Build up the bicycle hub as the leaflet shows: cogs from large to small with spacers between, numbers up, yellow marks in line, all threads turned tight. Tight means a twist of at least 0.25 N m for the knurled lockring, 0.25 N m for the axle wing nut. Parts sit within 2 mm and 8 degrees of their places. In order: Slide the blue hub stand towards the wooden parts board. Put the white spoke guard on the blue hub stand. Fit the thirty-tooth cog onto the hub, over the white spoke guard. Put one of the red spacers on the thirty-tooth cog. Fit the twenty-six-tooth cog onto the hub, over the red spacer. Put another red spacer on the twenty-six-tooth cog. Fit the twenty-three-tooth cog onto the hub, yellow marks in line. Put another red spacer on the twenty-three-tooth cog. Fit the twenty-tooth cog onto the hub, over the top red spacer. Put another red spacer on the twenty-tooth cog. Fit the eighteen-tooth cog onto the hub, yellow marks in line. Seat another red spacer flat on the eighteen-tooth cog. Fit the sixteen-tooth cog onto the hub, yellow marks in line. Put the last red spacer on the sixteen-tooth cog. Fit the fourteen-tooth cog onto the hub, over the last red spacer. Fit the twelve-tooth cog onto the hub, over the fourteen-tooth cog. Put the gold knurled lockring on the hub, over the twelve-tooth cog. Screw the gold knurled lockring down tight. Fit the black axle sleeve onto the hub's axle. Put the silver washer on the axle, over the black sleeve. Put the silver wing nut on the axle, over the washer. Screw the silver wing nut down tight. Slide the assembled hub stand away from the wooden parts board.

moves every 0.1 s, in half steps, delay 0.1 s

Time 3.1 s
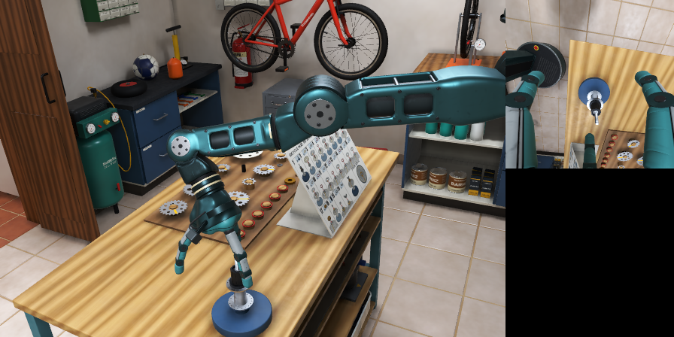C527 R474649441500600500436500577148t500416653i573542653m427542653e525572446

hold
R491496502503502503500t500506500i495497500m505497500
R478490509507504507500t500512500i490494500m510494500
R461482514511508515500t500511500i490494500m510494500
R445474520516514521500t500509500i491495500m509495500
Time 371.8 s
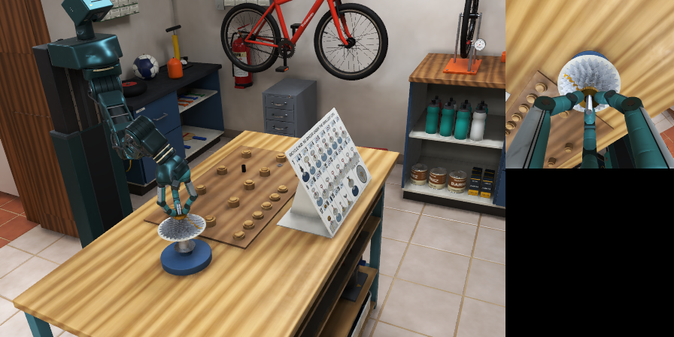C527 R437671530500600500403500526020t500480653i515509652m484509652e395644588

R502506499500566500500t500502499
R504498498500534500500i502501501m498501501
R502496499500486500500t500501500
R500496500498440501500
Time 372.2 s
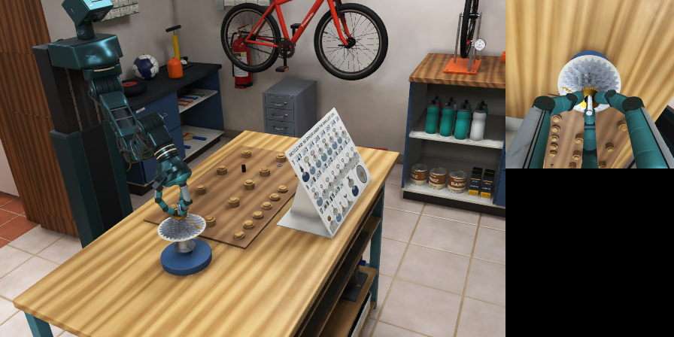C527 R437671530500600501431500572021t500481652i516509652m484509652e398648592

R498498501498416501500i499500500m501500500
R500498500500408500500
R499498498501406497500
R499500498501408497500
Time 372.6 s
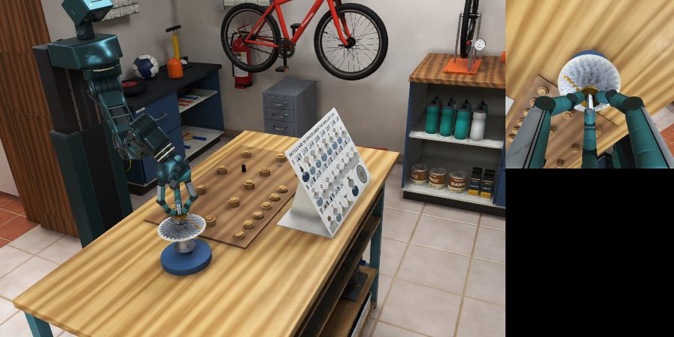C527 R437670531499600500403499526021t500482652i516510653m483510653e395642588

R499504498499438498500
R500510500499478498500
R500512500500526500500
R500512500501564502500
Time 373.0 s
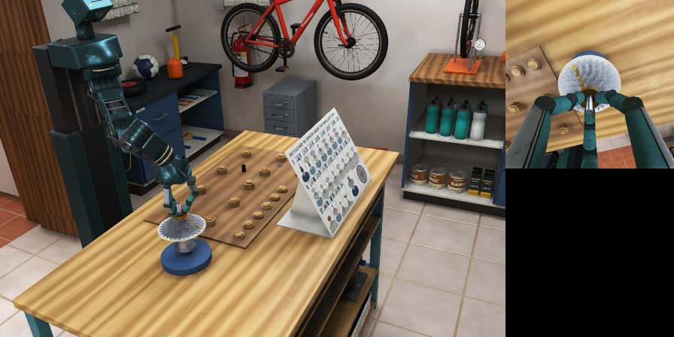C527 R437671530500600500402500481020t500482652i516509652m484509652e393632585

R502512499501584502500
R502512499500590500500
R502510499500592500500i501501500
R502510499500590500500t500499501m499501501
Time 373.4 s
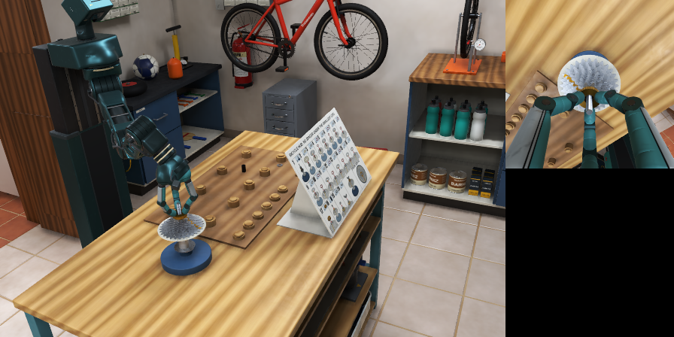C527 R437671531500600500406500534020t500482652i516509652m484509652e395644589

R502506499500566500500i501501501
R502498499500534500500
R502496499500486500500
R500498500500440500500t500499500
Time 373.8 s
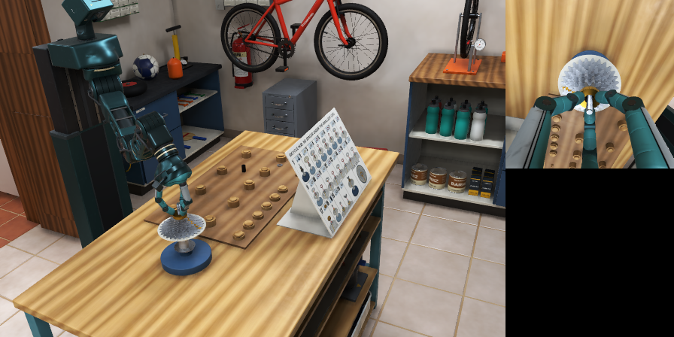C527 R437671531500600500430500571020t500482652i516509652m484509652e398648592

R497498499500414500500
R499498498500408500500t500500499
R499498498499408498500
R500500500499408498500
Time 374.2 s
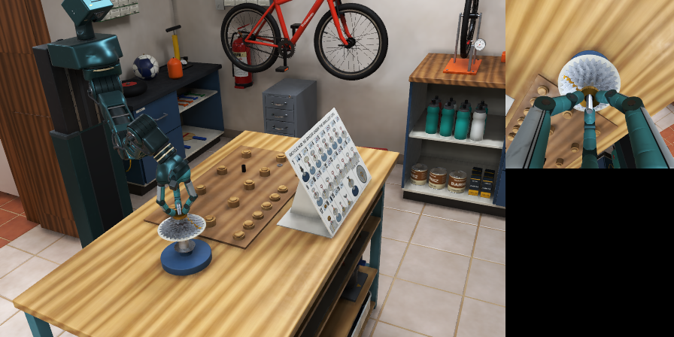C527 R437670531499600500403499525022t500481653i517510653m483510653e395642588

R500504500499438498500i499500499m500500499
R502510499
R500512500500526500500
R500510500501564502500
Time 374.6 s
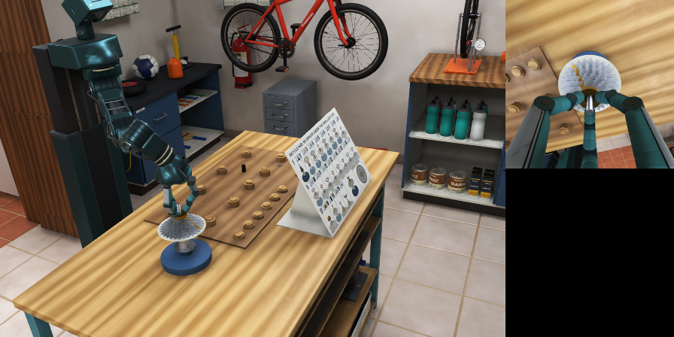C527 R437671530500600500402500481021t500481652i516509652m484509652e393632585

R502510499501584502500t500499501
R502510499500590500500t500503499i497498499m503498499
R501510502500590500500t500506497i493496497m507496497
R503508501500590500500t500507497i492496497m508495497
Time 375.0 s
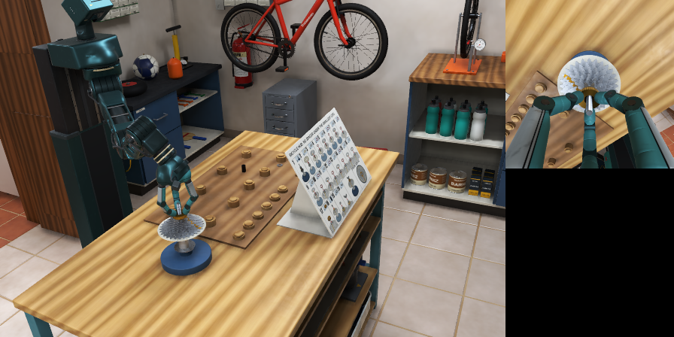C527 R437671530500600500406500534021t500480652i515509651m484509651e395644589

R502502499500568500500
R497494499500536500500i497498498m502499499
R497492499t500504499i498499499m500500501
R497492499498504501500t500499501i505503502m493504503
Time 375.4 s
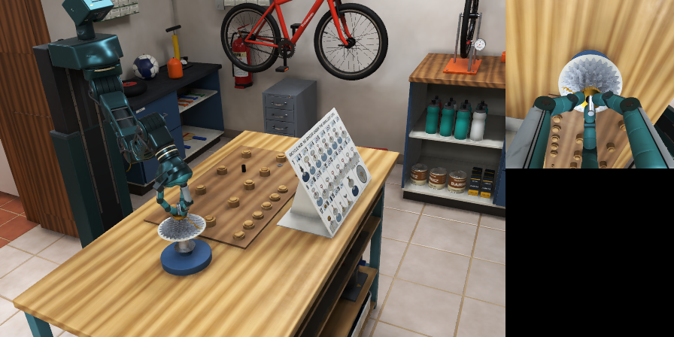C527 R437671531500600501430500572011t500483651i511507650m490506649e398649592

Rt500498501i506504503m493504503
Rm494504503
Ri502501501m498501501
R500502500500490500500
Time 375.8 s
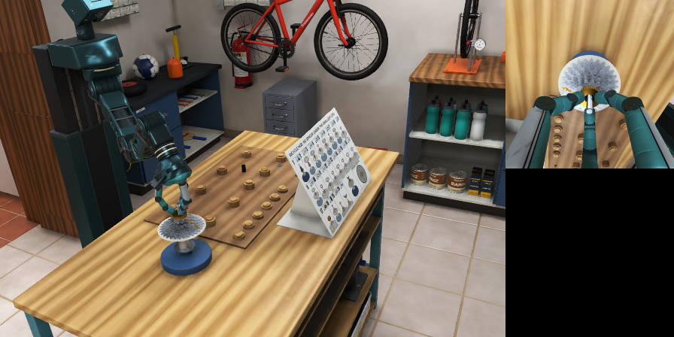C527 R437670530500600500433500574021t500482652i516509652m484510652e398648592

R498500501500474500500
R498500501500460500500
R498500501500448500500
R500500500500432500500
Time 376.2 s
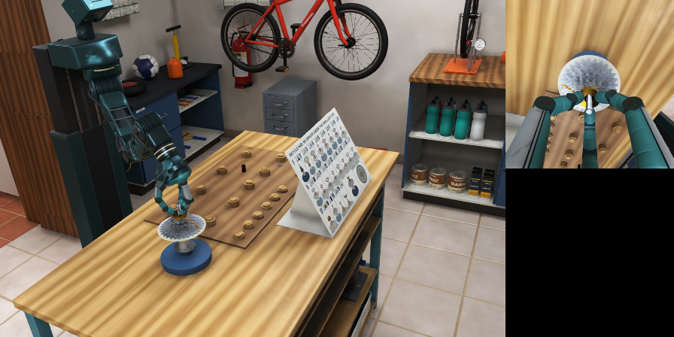C527 R437670531500600500421500561022t500481652i516509652m483510653e397648591

R499500498502418499500
R499500498502410499500
R500500500499410498500
R500502500499436498500
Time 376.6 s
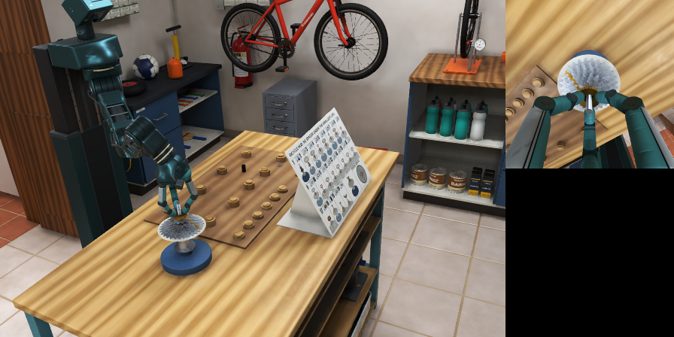C527 R437670531499600500400499508022t500481652i516509652m483510653e394639587

R500508500
R500512500500522500500
R500512500500562500500
R502512499502584499500
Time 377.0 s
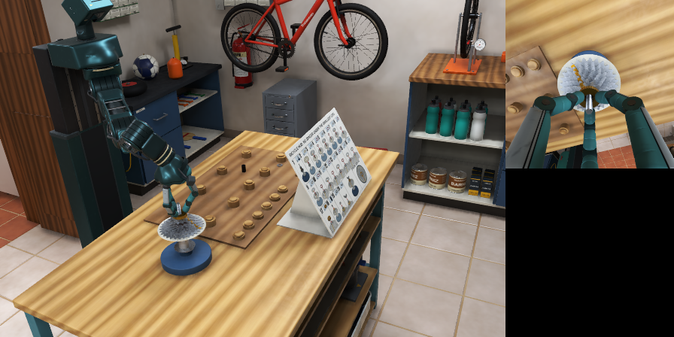C527 R437671531500600499401500486021t500481652i516509652m484509652e393634585

R502512499503590501500
R502512499501590502500
R502512499500590500500
R501506497500570500500
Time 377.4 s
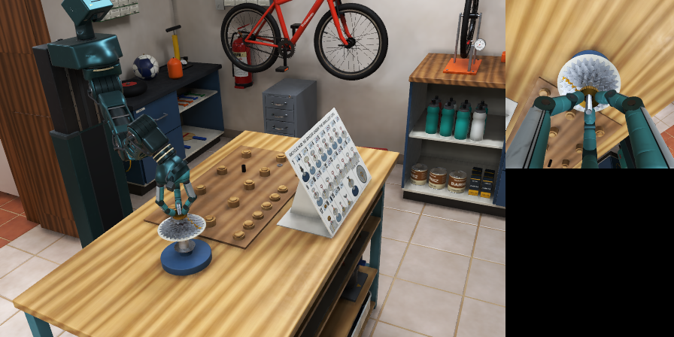C527 R437671531500600500411500546021t500481652i516509652m484509652e395646589

R501500497500538500500
R502496499498492501500
R500496500498444501500
R499498498500416500500
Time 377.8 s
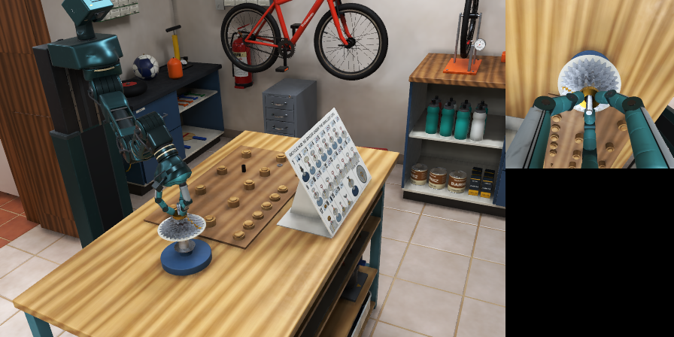C527 R437671531500600500427500568021t500481652i516509652m484509652e397649591

R500498500500408500500
R500498500500406500500
R499500498500406500500
R499504498501434497500
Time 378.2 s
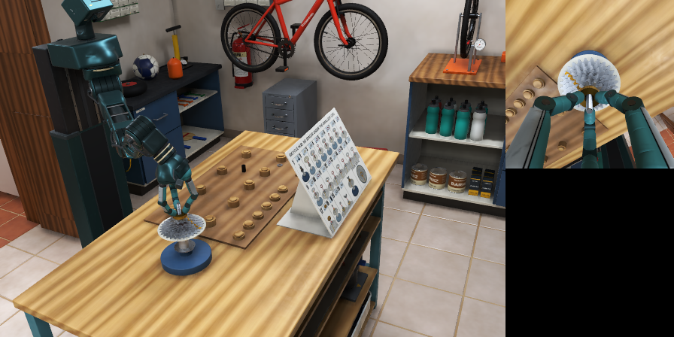C527 R437670531499600500400499509021t500481652i516509652m483510653e394639587

R500510500
R500512500500522500500
R500512500501562502500
R500512500501584502500
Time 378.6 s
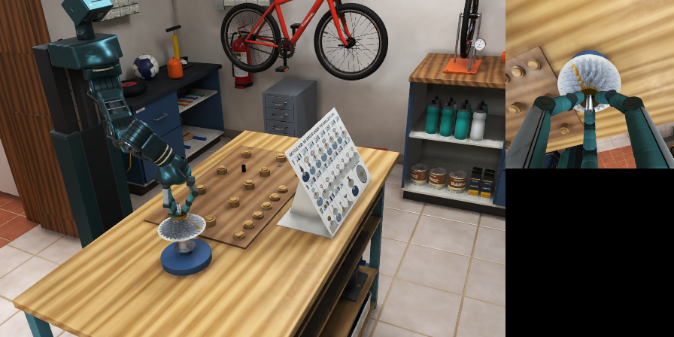C527 R437671531500600500401500486021t500481652i516509652m484509652e393634585

R500512500500590500500
R500512500500590500500
R499512498501590502500
R501506497501570502500
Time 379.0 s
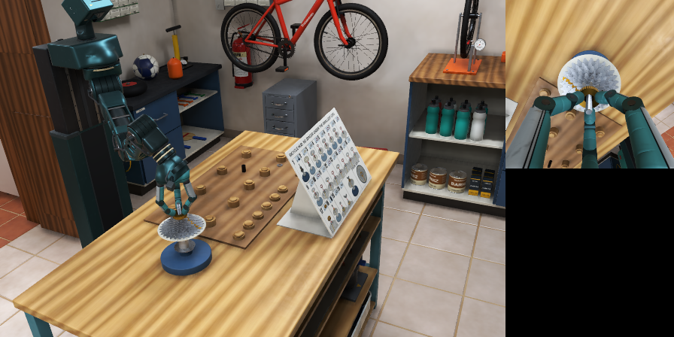C527 R437671531501600500411501546020t500481652i516509652m484509652e395647590

R501500497500538500500
R499496498498492501500i501501501
R500496500498444501500
R500498500500416500500
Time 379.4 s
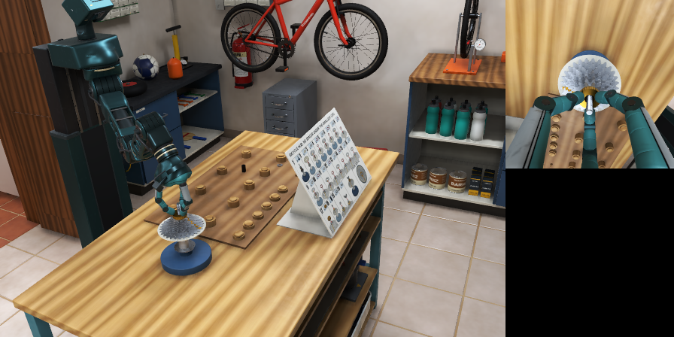C527 R437671531500600500427500568021t500481652i516509652m484509652e397648591

R500500500500408500500
R499498498500408500500i499500500
R499498498502408499500
R500504500501434497500
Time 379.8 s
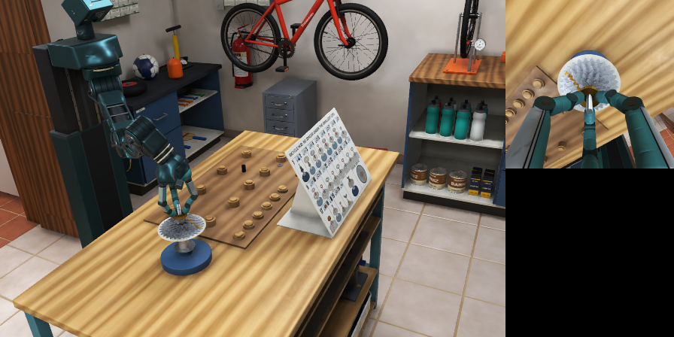C527 R437670531499600500400499509022t500481652i517510653m484509653e394640587

R500510500
R500512500500520500500
R500512500501560502500
R500512500501584502500
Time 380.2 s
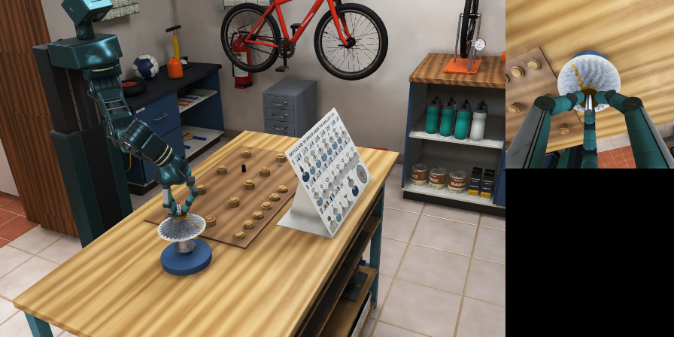C527 R437671530500600500401500486021t500481652i516509652m484509652e393634585

R500512500500592500500
R500512500500590500500i501501500
R502512499500590500500
R502506499500570500500i502501500
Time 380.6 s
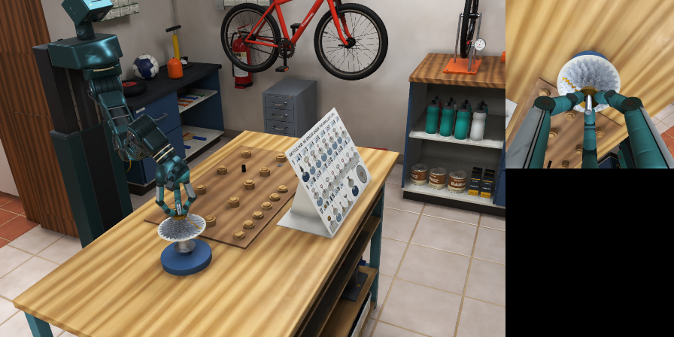C527 R436671531500600500411500546020t500481652i515509652m484509652e395646590

R502500499500538500500
R502496499500516500500
hold
hold
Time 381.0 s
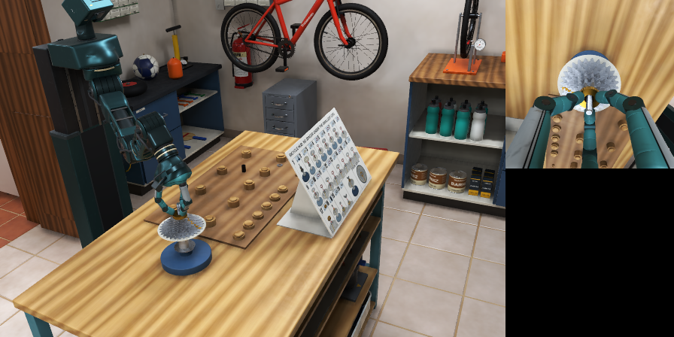C527 R437671531500600500431500573021t500481652i517510652m484509652e398649592

Ri499500500
hold
R500500500500476500500
R500500500500438500500
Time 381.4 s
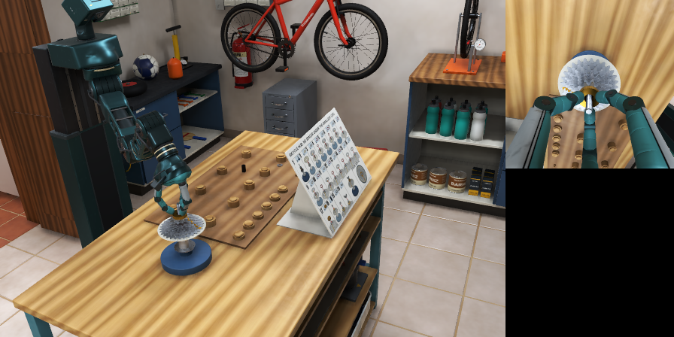C527 R437670531500600500432500573021t500481652i517510652m484509653e398649592

R499500498500414500500
R499500498500408500500
R499500498500408500500
R502500499500408500500
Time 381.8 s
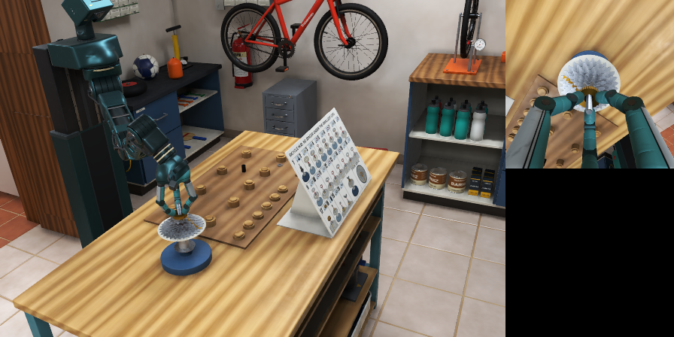C527 R437670530499600500403499526021t500481652i516509652m484509653e394643588

R502502499501432497500
R500508500
R498512501500512500500
R500510500500546500500
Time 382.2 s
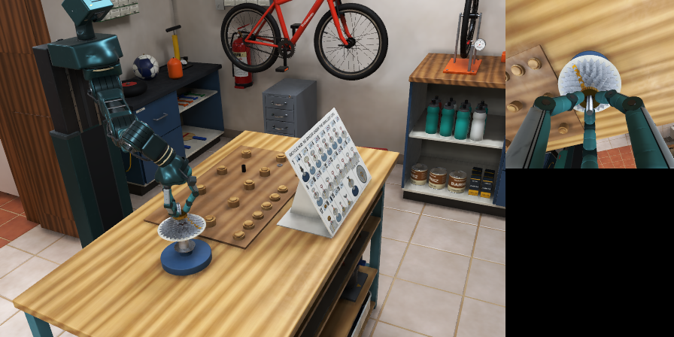C527 R437671530500600500402500479021t500481652i516509652m484509652e393631585

R500510500500564500500
R500510500501568502500t500501500
R502510499501570502500
R502510499500572500500i501501501
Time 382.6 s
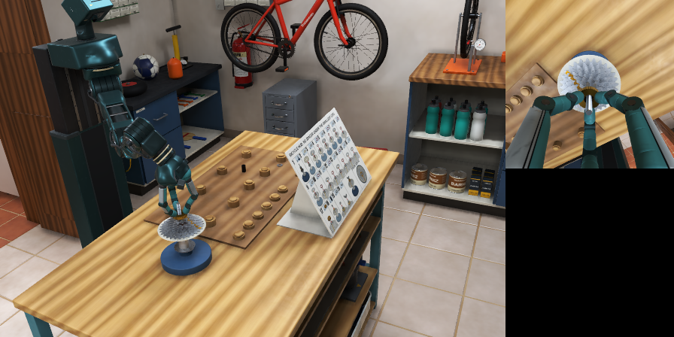C527 R437671530500600500401500511021t500480653i516509652m484509652e394642587

R500510500500572500500
R502510499500570500500t500502499m499501501
R502506499500556500500
R502500499500534500500i502501502
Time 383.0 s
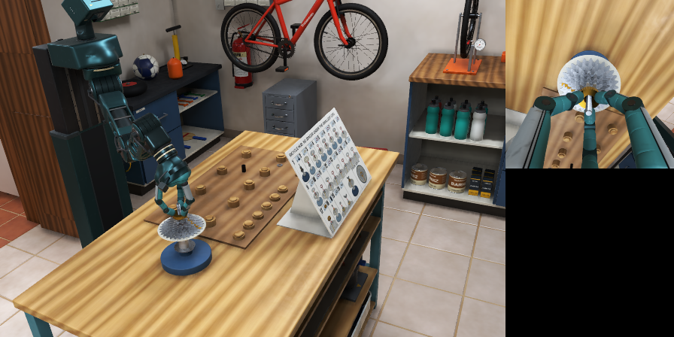C527 R437671531500600500423500563021t500480653i515509652m484509652e397648591

R502496499498494501500
R500496500498446501500
R498498501500416500500
R497500499502406499500t500499501i500500499
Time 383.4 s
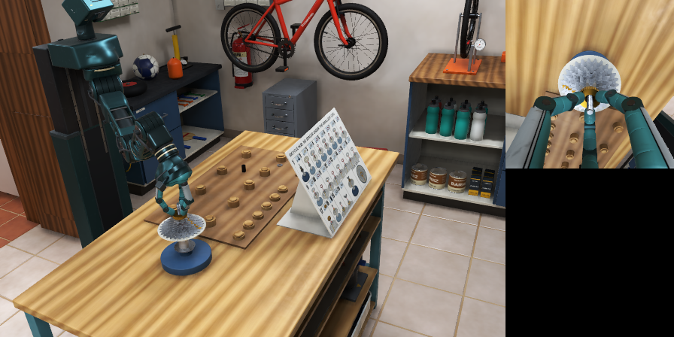C527 R437670531499600500420499559021t500482652i517510653m483510653e397647591

R499500498499406498500t500499500
R502498499499410498500i499500499
R502500499501428497500
R500508500
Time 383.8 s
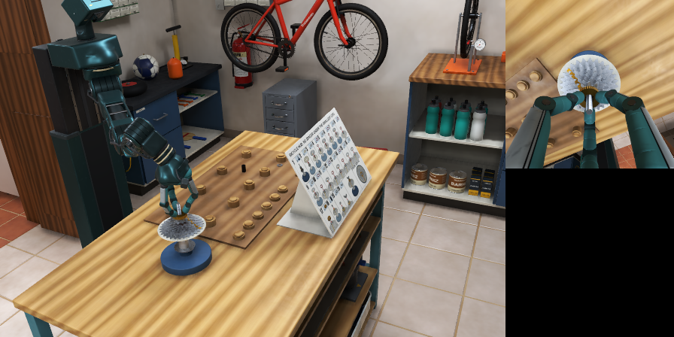C527 R437671530499600500400499494022t500481652i517510653m483510653e394636586

R498512501500504500500
R500512500500538500500
R500512500501560502500
R502510499501570502500
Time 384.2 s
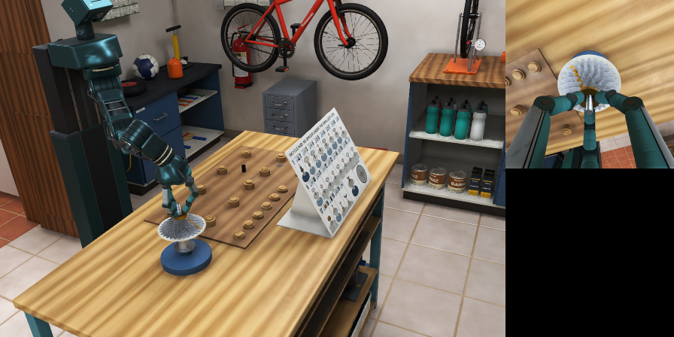C527 R437671531500600500400500491021t500481652i516509652m484509652e393635585

R502510499500570500500
R502510499500570500500t500500501
R502510499500570500500
R502510499500570500500i501501501
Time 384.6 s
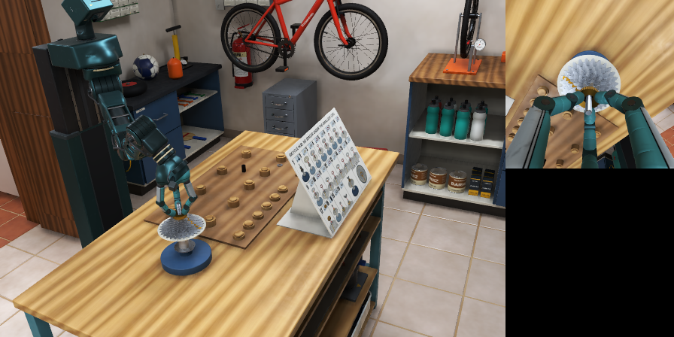C527 R437671531500600500408500540020t500481652i516509652m484509652e395645589

R502508499500562500500
R502502499501540502500
R502496499501504502500
R500496500498456501500
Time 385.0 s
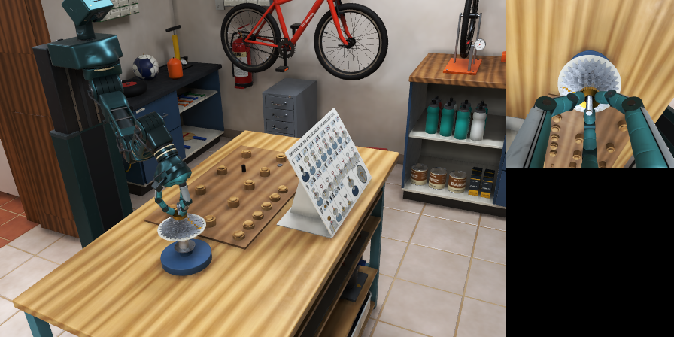C527 R437671531500600500431500573020t500482652i516509652m484509652e398649592

R497498499498420501500
R497500499500406500500
R499498498502406499500
R502498499501408497500
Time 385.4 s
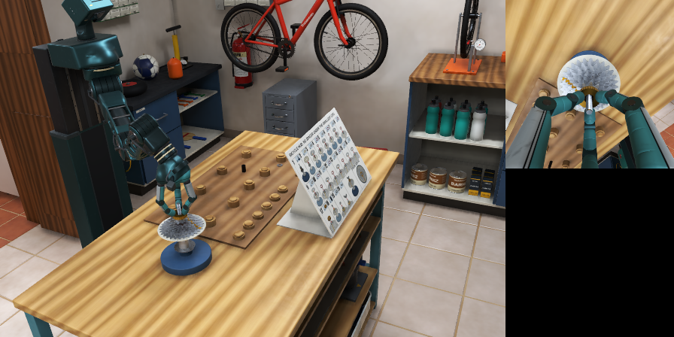C527 R437670531499600500405499532021t500481653i517510653m483510653e395644588

R500500500499422498500
R500508500499458498500
R500512500500496500500
R500512500500532500500
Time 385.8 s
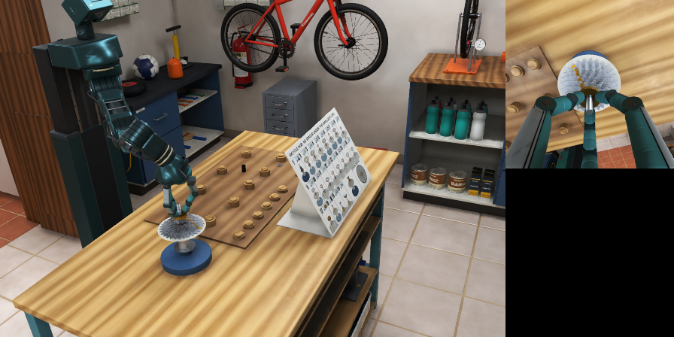C527 R437671530500600500402500480021t500481653i517510653m483510653e393632585

R500512500501558502500
R500512500503568501500m501500500
R500512500502570499500t500499500
R500512500500570500500
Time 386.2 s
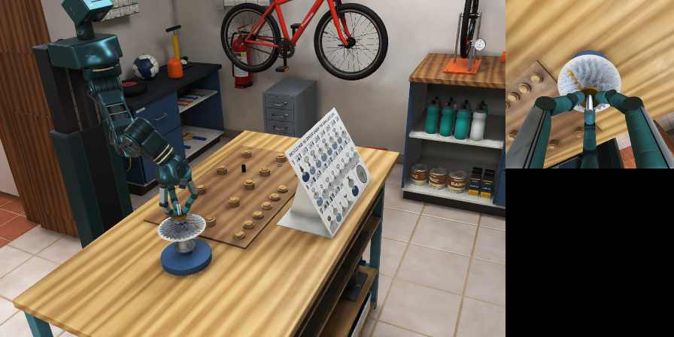C527 R437671531500600500401500513021t500482653i516510653m484509653e394641587

R502512499501572502500
R502512499501570502500
R502510499500564500500
R502504499500544500500
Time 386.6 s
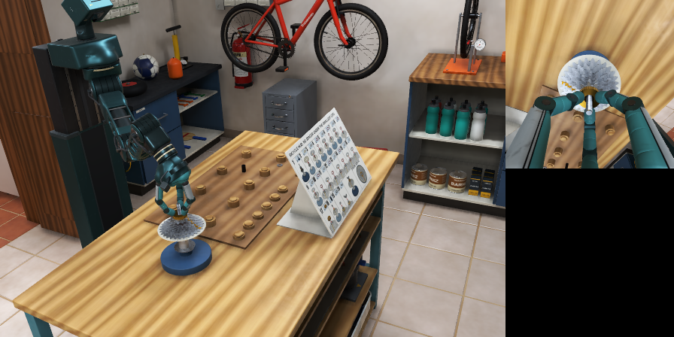C527 R437671531500600500419500559021t500481652i516509652m484509652e396648591

R502498499500522500500
R500496500
hold
R500498500
